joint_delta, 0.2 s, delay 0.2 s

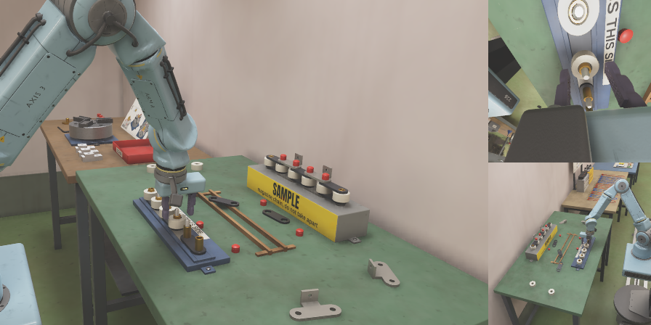R joints 28 33 45 123 -36 38 -64, 470 76 61, 1 16 -99, 100 -2 0, 48. Torso joints 530. Base. Camera 133 -800 454, 50 82 -28, 86 -50 5

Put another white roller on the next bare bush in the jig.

R454483524448525567514503 B500500500
